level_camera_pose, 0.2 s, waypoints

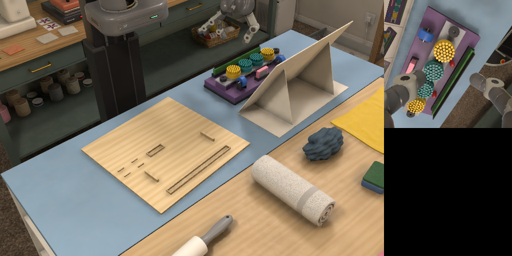R 124 724 1380, -6 100 3, -91 -7 41, 62, tips 0 -43 175, 30 122 160, 0 41 178, -30 119 162. Base. Camera 1808, -3 64 77, 100 4 0
R531681595494600503409493541062t500500500i500500500m500500500r500500500 B500500500

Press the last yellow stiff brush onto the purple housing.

R531678595493600503409492541062i500505496r500506494
